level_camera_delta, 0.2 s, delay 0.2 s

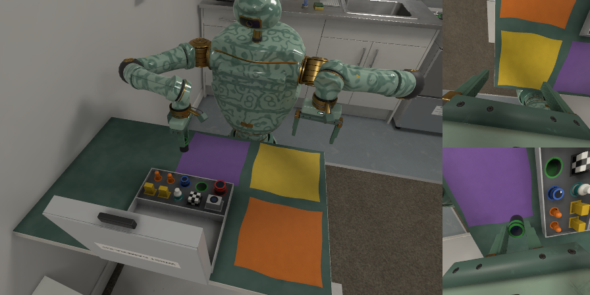R -125 667 743, 0 100 2, -22 2 -98, 33. L 310 590 686, 0 100 0, -95 0 33, 110. Base. Camera 798, 1 69 73, 100 -1 0

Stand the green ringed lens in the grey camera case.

R535500429499500500467 L500500500500500500500 B500500500
